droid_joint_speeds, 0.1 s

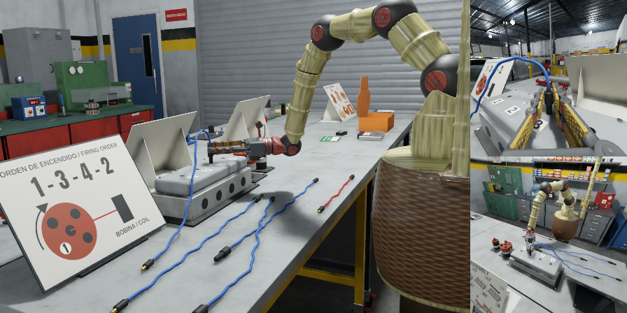R joints 20 43 42 75 119 81 17, 775 -21 176, 78 63 1, 63 -78 0, 18. Torso joints 339. Base. Camera -94 1177 480, 53 -82 -22, -84 -54 -4

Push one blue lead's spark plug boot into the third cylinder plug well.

[-0.01, 0.05, 0.00, -0.04, 0.01, 0.01, -0.02, 1.00, 0.000, 0.000, 0.000, 0.00]
